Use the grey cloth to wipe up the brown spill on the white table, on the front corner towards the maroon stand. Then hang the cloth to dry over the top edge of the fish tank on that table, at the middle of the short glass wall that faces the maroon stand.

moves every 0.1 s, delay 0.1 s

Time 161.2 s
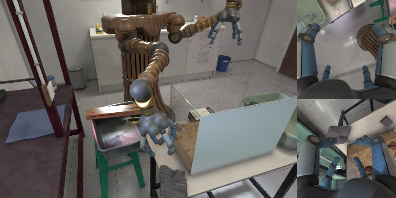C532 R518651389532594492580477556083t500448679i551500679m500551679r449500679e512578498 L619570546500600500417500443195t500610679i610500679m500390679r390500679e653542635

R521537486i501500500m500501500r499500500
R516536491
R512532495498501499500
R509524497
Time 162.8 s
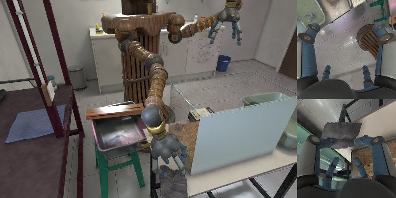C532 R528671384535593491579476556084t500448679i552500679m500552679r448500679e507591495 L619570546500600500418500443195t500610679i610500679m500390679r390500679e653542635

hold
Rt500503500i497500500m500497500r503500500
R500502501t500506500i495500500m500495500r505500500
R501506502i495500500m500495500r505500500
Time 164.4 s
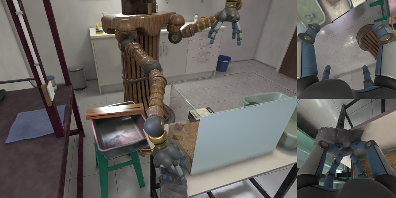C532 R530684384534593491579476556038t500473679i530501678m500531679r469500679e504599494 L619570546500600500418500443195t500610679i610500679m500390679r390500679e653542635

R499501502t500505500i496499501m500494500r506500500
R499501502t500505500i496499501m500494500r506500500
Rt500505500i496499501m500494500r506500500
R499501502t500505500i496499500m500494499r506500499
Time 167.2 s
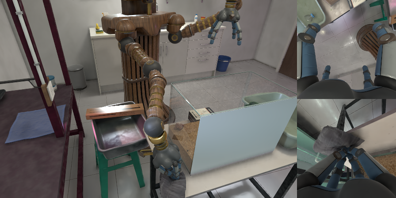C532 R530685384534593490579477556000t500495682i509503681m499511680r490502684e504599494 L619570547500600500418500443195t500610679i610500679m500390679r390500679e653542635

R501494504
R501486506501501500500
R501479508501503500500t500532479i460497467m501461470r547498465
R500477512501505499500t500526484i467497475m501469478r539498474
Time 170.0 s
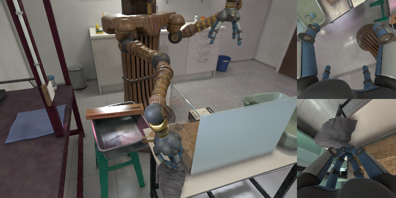C532 R531674390535593490585473546000t500491680i511501681m499511679r487500682e516589500 L619570546500600500418500443195t500610679i610500679m500390679r390500679e653542635

Rt500505497i492500495r510500495
R499500501500499501500t500493500i503500499m500505500r498500498
R498500501500498501500t500475501i525500500m501526501r477500499
R498500501500497501500t500461499i535500500m500535500r466500499
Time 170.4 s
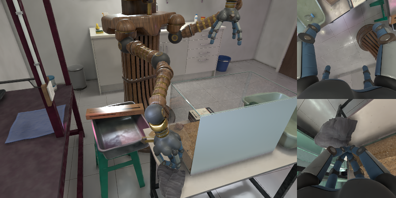C532 R530674390534594491584474548014t500483680i516501680m499516679r484500680e516590500 L619570546500600500418500443195t500610679i610500679m500390679r390500679e653542635

R498500501500497502500t500467499i534500499m500535500r466500499
R498501501500497502500t500481498i522500498m500522499
R500501501500496501500m501514500
R502500502500496502500i504499500m501510500
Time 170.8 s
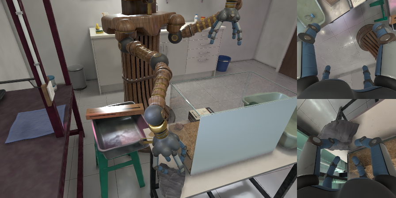C532 R529675390533594493582476552076t500450679i549501679m499546679r451500679e513591498 L619570546500600500417500444195t500610679i610500679m500390679r390500679e653542635

R501500503499496502500m501508500 L499499502
R502500503499496502500m501507500
R502501502499496503500t500501500i499499500m501506500
R502501502499496503500r501500499 L500500501
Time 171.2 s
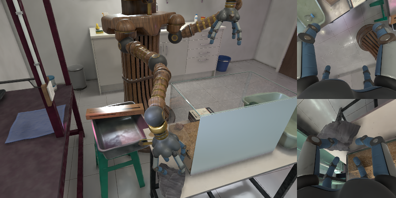C532 R528675390531595495579478556082t500449679i551500679m500551679r450500679e512592497 L618570546500600500418500443195t500610679i610500679m500390679r390500679e653542635

R502501502499496503500
R501501502500496503500
R501501502500496503500m500502500
R500501502499497503500 L500499502
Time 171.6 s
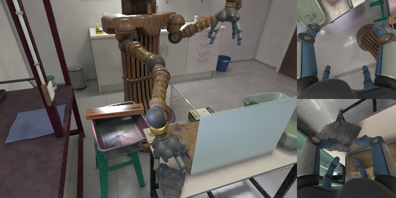C532 R528676390528596497576479561083t500450679i550500679m501553679r451500678e509593496 L619570546500600500418500443195t500610679i610500679m500390679r390500679e653542635

R500500502499497502500
R500500502499496502500m500500501
R500501502499496503500m500499500
R499501502500497503500m500497500
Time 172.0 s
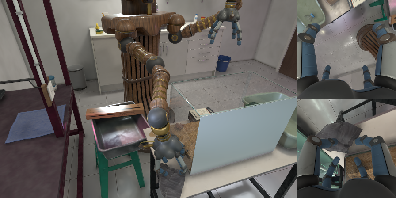C532 R528677390525597498573482566083t500450679i550500679m501553679r451500678e508594496 L619570547500600500418500443195t500610679i610500679m500390679r390500679e653542635

R498501502500497502500m499497500
R498500501500497501500
R498500501500497501500
hold
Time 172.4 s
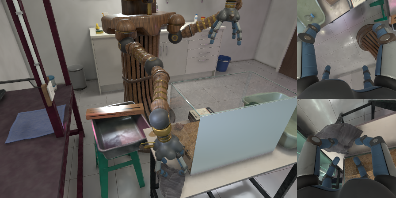C532 R527677390523597499571484569080t500450679i550500679m500550679r451500678e506595494 L619570547500600500417500443195t500610679i610500679m500390679r390500679e653542635

hold
hold
R500498502
hold
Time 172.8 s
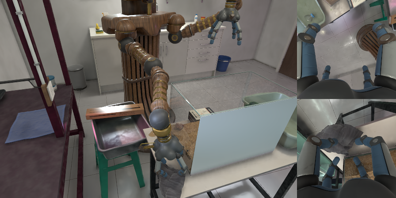C532 R527677390523597499570484569080t500450679i550500679m500550679r451500678e506595494 L619570547500600500417500443195t500610679i610500679m500390679r390500679e653542635

hold
R500502502t500504501i494500500m500495500r504500501
R500506502
R501512502500501500500t500505500i494500500m500495500r504500500
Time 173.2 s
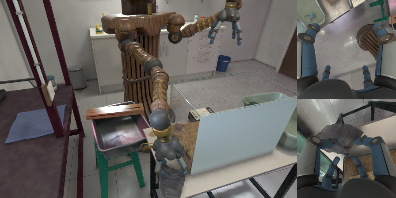C532 R527679390523597499570484569074t500453679i546500679m500547679r453500679e505596494 L619570547500600500418500443195t500610679i610500679m500390679r390500679e653542635

R502516502t500506500i494500500m500495500r506500500
R502515502500501500500t500506500i494500500m500495500r506500500
R500509502t500506500i494500500m500495500r505500500
R500503502t500506500i494500500m500494500r506500500
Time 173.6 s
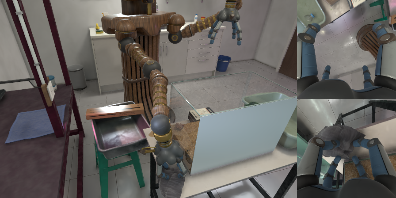C532 R528684389523597499572484568061t500461679i539500679m500541679r459500679e504599494 L619570547500600500417500443195t500610679i610500679m500390679r390500679e653542635

R500503503500500499500t500505500i494500500m500495500r506500500
Rt500505500i495500500m500494500r506500500 L500500500
Rt500504500i495500500m500494500r506500500
Rt500504500i495500500m500494500r506500500
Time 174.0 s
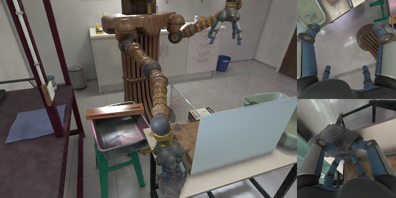C532 R528685390523597499572484568049t500467678i533500679m500536679r465500679e504599494 L619570547500600500418500443195t500610679i610500679m500390679r390500679e653542635

Rt500504501i495500501m500494500r506500500
Rt500503501i496500501m500494500r506500500
R499502502t500504500i495500500m500494499r506500499
Rt500505500i494500499m500494499r506500499
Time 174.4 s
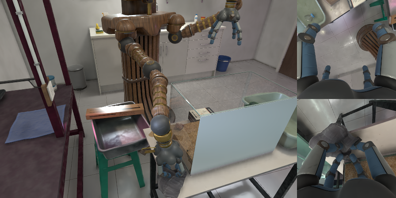C532 R528685390523597499572484568035t500473679i526500679m500528679r472500679e503600494 L619570547500600500418500443195t500610679i610500679m500390679r390500679e653542635

Ri495500500m500494500r506500500
R499502503t500503501i495500500r505500500
Rt500503501i496500500m500495500r505500500
Rt500504500i495499500m500494499r506500499
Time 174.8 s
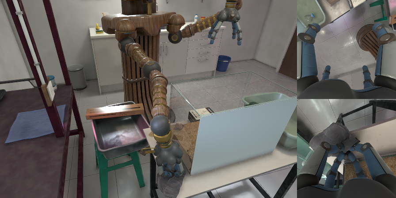C532 R528685390523597499572484568024t500479678i520501679m500523679r477500679e503600493 L619570546500600500418500443195t500610679i610500679m500390679r390500679e653542635

R500502503t500504500i495499500r506500499
Rt500504500i495500500m500495500r506500499
Rt500503501i496500500m500496500r506500500
R499502502t500503501i496500500m500495500r505500500
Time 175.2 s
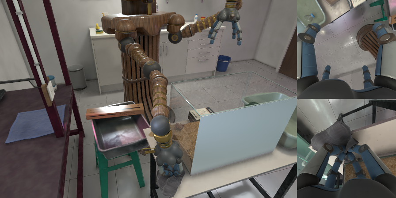C532 R528686390523597499572484568013t500484678i515500679m500517679r483500679e504600494 L619570546500600500418500443195t500610679i610500679m500390679r390500679e653542635

Rt500504501i495500500m500495500r506500500
Rt500504500i495499500m500495500r507500499
Rt500505500m500494500r508500499
Rt500501499i499498499m499493499r509500499
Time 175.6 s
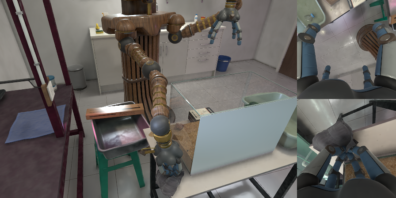C532 R528685389523597499572484568007t500487680i513502680m501514681r486500681e503600493 L619570547500600500417500443195t500610679i610500679m500390679r390500679e653542635

R500504503m499491500r510500500
Rm499489499r505500497
Rt500502499i496499499m499488498r508500496
Rt500514493i480499489m498477484r524501485
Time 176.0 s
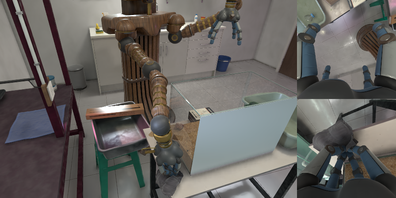C532 R529685390524597499571483568005t500486680i514500680m502511684r489498683e503600493 L619570547500600500418500443195t500610679i610500679m500390679r390500679e653542635

Rt500525484i465500475m498462468r540502471
Rt500532477i455499463m498453455r550502459
Rm498453457
Ri457498464m498454459
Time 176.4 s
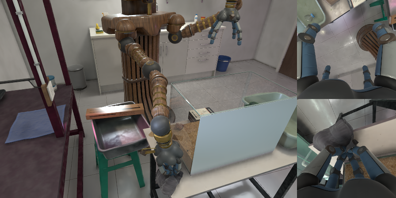C532 R529685389524597499571483568002t500488679i512502679m502510681r491499682e503600493 L619570547500600500418500443195t500610679i610500679m500390679r390500679e653542635

R498502503
R498499503
R497493502
R496484503500502500500
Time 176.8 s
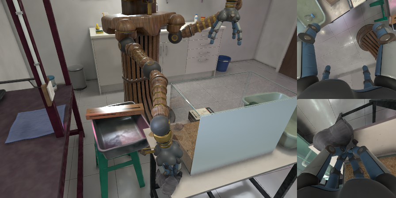C532 R528685390524597499571483568002t500488679i512502679m502510681r491499682e504599494 L619570546500600500418500443195t500610679i610500679m500390679r390500679e653542635

R496474504501505500500t500526482i462498471m498459467r543501467 L499499502
R496466507502510500500t500521487i469498479m498466475r535501476
R494463509502514500500t500522486i467498477m498464473r537501474
R496460510503517499500t500525483i463498473m498461469r541501469
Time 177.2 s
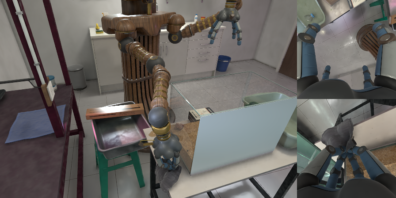C532 R526672391524597498580481557002t500488679i512502679m502510681r491499682e512590497 L619570546500600500418500443195t500610679i610500679m500390679r390500679e653542635

R495459511503518499500t500528480i460498468m498457464r545501464
R493464512503518499500t500530478i457498464m498454459r548501459
R493470516504518499500
R492479520505518499500
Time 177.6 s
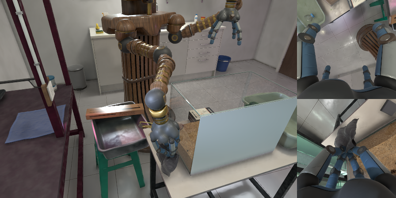C532 R524657397525597495592477532002t500488679i512502679m502510681r491499682e521580504 L619570547500600500418500443195t500610679i610500679m500390679r390500679e653542635

R492486523504517499500
R490494526504517499500
R490498528504518498500
R489500529504518498500m500456461
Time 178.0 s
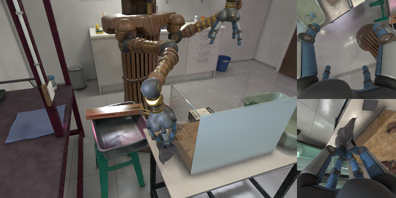C532 R520653407527596493596473505000t500489679i512502679m500508680r492499681e530574512 L619570547500600500418500443195t500610679i610500679m500390679r390500679e653542635

R489500529504517498500
R489500529505517498500
R489500529505518498500e514498515
R490499529504518499500r548501460e515499516
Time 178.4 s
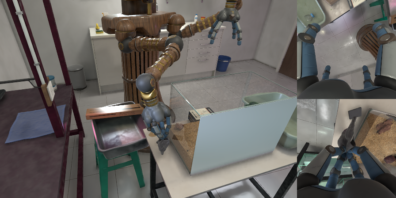C532 R516653420528595491593470477000t500489679i512502679m500509680r492499681e538570520 L619570547500600500418500443195t500610679i610500679m500390679r390500679e653542635

R490499529504517499500
R489499529505517498500
R488500529505518498500
R489500529504518498500
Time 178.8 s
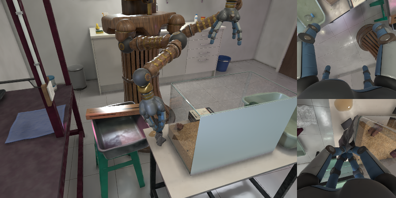C532 R512653431528595489584470455000t500489679i512502679m500509680r492499682e542568526 L619570547500600500418500443195t500610679i610500679m500390679r390500679e653542635

R490500528504518498500
R490500528504517498500
R489501528505517498500
R489503528505518498500t500527481i461498469m500459466r544501464
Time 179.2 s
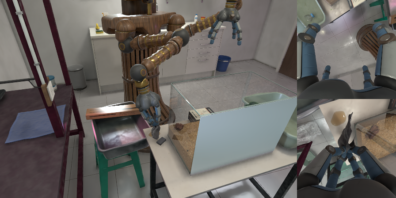C532 R507653444528595486565471430000t500489679i511502679m500509680r492499682e548564535 L619570547500600500418500443195t500610679i610500679m500390679r390500679e653542635

R491505526504518498500t500530478i458498465m500456461r548501460
R493510524504517498500
R493513522504516497500t500526482i463498471m500461468r543501467
R494513518504514497500t500521486i468498478m500466475r537501474
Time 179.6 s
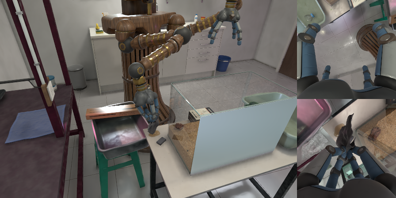C532 R504657454528595484545473415000t500489679i511502679m500509680r492499682e550563540 L619570547500600500418500443195t500610679i610500679m500390679r390500679e653542635

R495511514503511498500t500516491i476498485m500474483r528501482
R497508510502507499500t500515491i478498486m500476484r526501483
R498504506502505499500
R498501503
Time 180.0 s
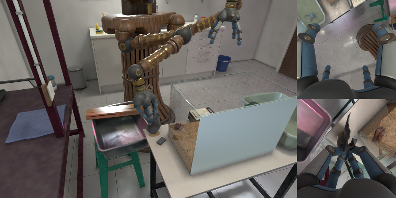C532 R502661459528594484530475408001t500488679i512502679m500509680r491498682e552563542 L619570547500600500418500443195t500610679i610500679m500390679r390500679e653542635

R498500501
hold
hold
hold
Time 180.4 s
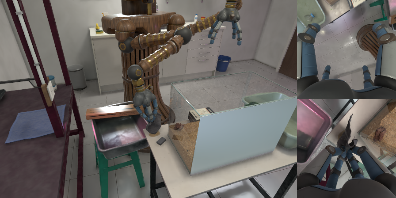C532 R502661459529595484530475408001t500488679i512502679m500509680r491498682e551563542 L619570547500600500418500443195t500610679i610500679m500390679r390500679e653542635

hold
R499500500
R499500499
hold
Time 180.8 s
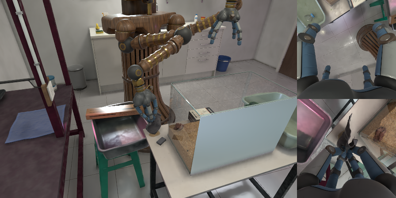C532 R502661459528595484530475408001t500488679i512502679m500509680r491498682e551563541 L619570547500600500418500443195t500610679i610500679m500390679r390500679e653542635

hold
hold
R499500501499500500500
R500503500
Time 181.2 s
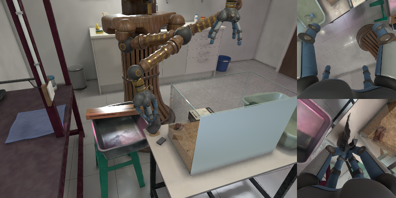C532 R502661459528594484530475408001t500488679i512502679m500509680r491498682e552563542 L619570547500600500418500443195t500610679i610500679m500390679r390500679e653542635

R501509500
R504517500
R508528501e505522499
R510536501
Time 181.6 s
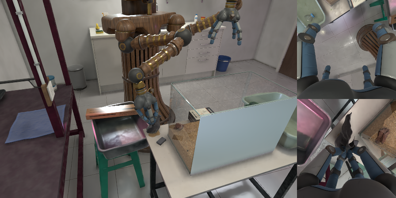C532 R505669459528594484530475408001t500488679i512502679m500509680r491498682e553568541 L619570547500600500418500443195t500610679i610500679m500390679r390500679e653542635

R510538501t500517490i476498484m500474482r529502481
R508533501t500520488i471498481m500469478r533502477
R506523501t500522485i468498477m500465474r538502473
R506513502t500525483i464497473m500462470r541501469
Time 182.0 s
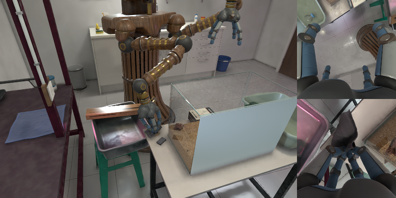C532 R509683459528594484530475408001t500488679i512503679m500509680r491499682e554577541 L619570547500600500418500443195t500610679i610500679m500390679r390500679e653542635

R510506506
R514502509t500519488i472497481m500470478r533501477
R518501510t500517489i474497483m500472480r531501479
R519501511t500520487i470497479m500467476r535501475
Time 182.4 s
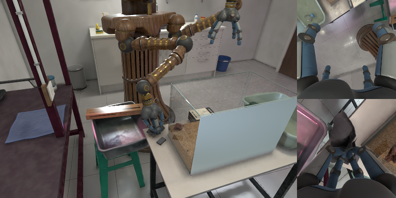C532 R514684462528594483530475408001t500488679i512503679m500509680r491499682e557577546 L619570547500600500418500443195t500610679i610500679m500390679r390500679e653542635

R520501516t500523484i466497475m500463472r539501471
R518501519t500526482i462497471m500460468r543501467
R514501519t500529479i459497467m500457463r547501462e509501521
R508501517t500530478i458497465m500455461r548501459
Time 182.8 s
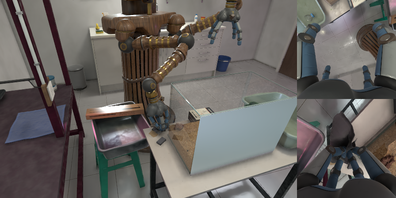C532 R522684469528594483530474408001t500489679i511503679m500509680r492499682e561575556 L619570547500600500418500443195t500610679i610500679m500390679r390500679e653542635

R502501512
R496501506
R491501501
R485501496
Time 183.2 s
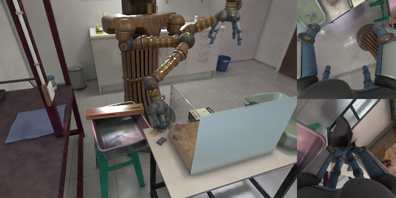C532 R521685472528594483530474408000t500489679i511503679m500509680r492499682e561575557 L619570547500600500418500443195t500610679i610500679m500390679r390500679e653542635

R479501491
R476501488
R474501485
R472501484
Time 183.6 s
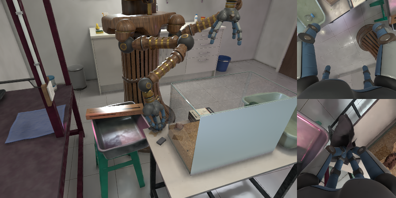C532 R512685467529594483530475408000t500489679i511503679m500509680r492499682e558577548 L619570547500600500418500443195t500610679i610500679m500390679r390500679e653542635

R472501484
R474501485
R477501486
R482501488
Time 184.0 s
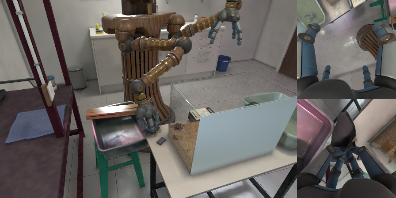C532 R503685461529594483530475408000t500489679i511503679m500509680r492499682e554578540 L619570547500600500418500443195t500610679i610500679m500390679r390500679e653542635

R488501490
R495501492
R501501493
R508501496e503504504
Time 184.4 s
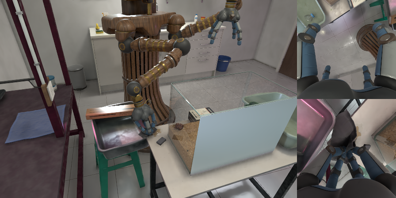C532 R500685457528594484530475408000t500489679i511503679m500509680r492499682e550579534 L619570547500600500417500443195t500610679i610500679m500390679r390500679e653542635

R515501499e507504510
R521500503e510502515
R525501507
R525501511
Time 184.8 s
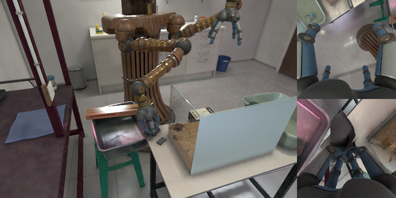C532 R507685457528595483530475408000t500489679i511503679m500509680r492499682e553579538 L619570547500600500417500443195t500610679i610500679m500390679r390500679e653542635

R526501516
R525501519
R522501521
R518501521
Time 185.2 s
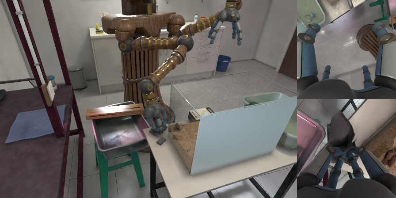C532 R519685465528594483530474408000t500489679i511503679m500509680r492499682e559576551 L619570547500600500418500443195t500610679i610500679m500390679r390500679e653542635

R514501519
R508501516
R502501512
R496501507
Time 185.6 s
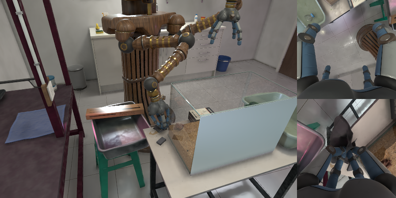C532 R523685471528594483530474408000t500489679i511503679m500509680r492499682e561575557 L619570547500600500418500443195t500610679i610500679m500390679r390500679e653542635

R491501501
R485501496
R479501491
R475501487e491509476
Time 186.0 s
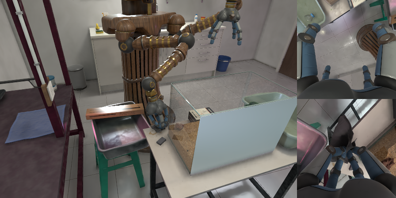C532 R517685470528594483530474408000t500489679i511503679m500509680r492499682e560575553 L619570547500600500418500443195t500610679i610500679m500390679r390500679e653542635

R473501485e489510473
R473501484e488508473
R473501484e486508472
R474500485e487508475
